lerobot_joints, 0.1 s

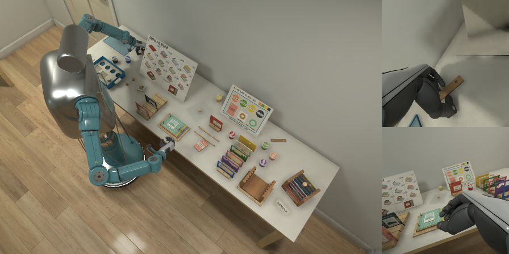R joints -21 54 11 101 116 -45 -9, 375 -333 945, 0 82 -57, 100 -1 -1, 11, tips 15 34 125, 21 60 126, 4 60 126. L joints 47 67 -83 71 63 -12 26, 460 507 796, 0 0 -100, -100 -4 0, 16, tips 17 -25 106, 17 -68 107, 6 -44 74. Torso joints 380. Base. Camera 244 -1081 2438, 18 45 -87, 94 -35 1
{"right_j1.pos": -21.3, "right_j2.pos": 54.2, "right_j3.pos": 11.0, "right_j4.pos": 100.7, "right_j5.pos": 116.0, "right_j6.pos": -45.2, "right_j7.pos": -9.3, "right_grip.pos": 12, "right_thumb_x.pos": 14.6, "right_thumb_y.pos": 33.7, "right_thumb_z.pos": 124.7, "right_index_x.pos": 21.3, "right_index_y.pos": 59.7, "right_index_z.pos": 125.6, "right_middle_x.pos": 4.3, "right_middle_y.pos": 60.2, "right_middle_z.pos": 125.5, "left_j1.pos": 46.6, "left_j2.pos": 67.3, "left_j3.pos": -83.5, "left_j4.pos": 71.2, "left_j5.pos": 63.4, "left_j6.pos": -12.5, "left_j7.pos": 26.3, "left_grip.pos": 17, "left_thumb_x.pos": 17.1, "left_thumb_y.pos": -24.7, "left_thumb_z.pos": 106.5, "left_index_x.pos": 17.2, "left_index_y.pos": -67.6, "left_index_z.pos": 107.3, "left_middle_x.pos": 6.4, "left_middle_y.pos": -43.6, "left_middle_z.pos": 73.8, "t1.pos": 379.8, "forward.pos": 0.0, "left.pos": 0.0, "turn_left.pos": 0.0}

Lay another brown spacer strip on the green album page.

{"right_j1.pos": -21.2, "right_j2.pos": 54.2, "right_j3.pos": 11.0, "right_j4.pos": 100.8, "right_j5.pos": 116.0, "right_j6.pos": -45.2, "right_j7.pos": -9.3, "right_grip.pos": 11, "right_thumb_x.pos": 14.7, "right_thumb_y.pos": 33.8, "right_thumb_z.pos": 124.8, "right_index_x.pos": 20.8, "right_index_y.pos": 59.1, "right_index_z.pos": 125.1, "right_middle_x.pos": 4.3, "right_middle_y.pos": 59.6, "right_middle_z.pos": 125.7, "left_j1.pos": 46.7, "left_j2.pos": 67.2, "left_j3.pos": -83.6, "left_j4.pos": 70.9, "left_j5.pos": 63.6, "left_j6.pos": -12.4, "left_j7.pos": 26.1, "left_grip.pos": 14, "left_thumb_x.pos": 17.1, "left_thumb_y.pos": -27.8, "left_thumb_z.pos": 106.4, "left_index_x.pos": 17.2, "left_index_y.pos": -65.6, "left_index_z.pos": 108.2, "left_middle_x.pos": 6.4, "left_middle_y.pos": -43.6, "left_middle_z.pos": 73.7, "t1.pos": 379.7, "forward.pos": 0.0, "left.pos": -0.1, "turn_left.pos": 0.0}
